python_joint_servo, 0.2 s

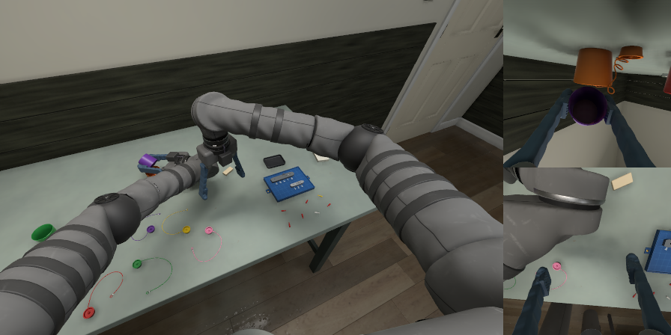R joints 76 14 -78 87 116 -120 82, 534 0 137, 0 0 -100, 48 -88 0, 124. L joints 63 1 -91 37 42 -119 -30, 731 270 79, 43 87 -22, -89 46 7, 47. Camera 99 -14 648, 68 -12 -72, -17 -98 0
right.servo_j([1.322, 0.248, -1.365, 1.513, 2.033, -2.094, 1.437])
right.gripper.move(0.124)
left.servo_j([1.102, 0.024, -1.596, 0.640, 0.725, -2.069, -0.516])
left.gripper.move(0.047)

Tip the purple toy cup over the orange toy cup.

left.gripper.move(0.039)
